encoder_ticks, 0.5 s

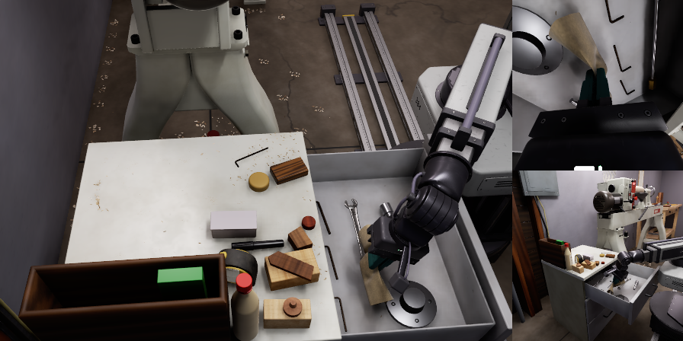R joints -57 24 24 -17 -82 -22, 350 368 550, 31 -5 -95, 94 -16 32, 3. Torso joints 253. Base. Camera 620 808 1383, -5 -63 -77, -100 7 0
1397,24,24,1857,1110,1797,3,253,0,0,2048

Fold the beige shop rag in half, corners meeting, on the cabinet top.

1397,24,24,1856,1110,1797,0,281,0,0,2048
